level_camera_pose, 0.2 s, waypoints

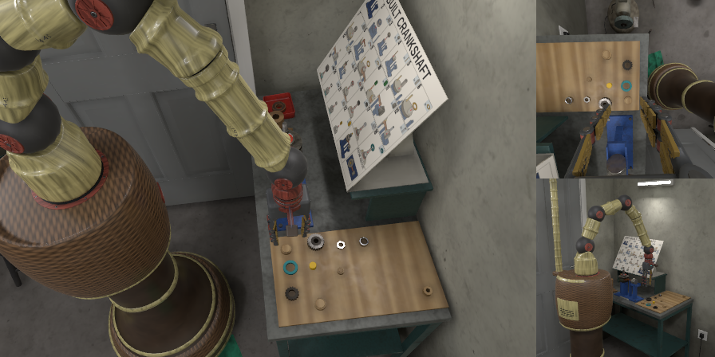R -11 901 461, -1 100 1, -99 -1 -11, 59. Base. Camera 1096, -6 82 57, 100 7 0
R497725365499600501401499489059 B500500500

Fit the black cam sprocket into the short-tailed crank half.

R497734354500600500401500489059
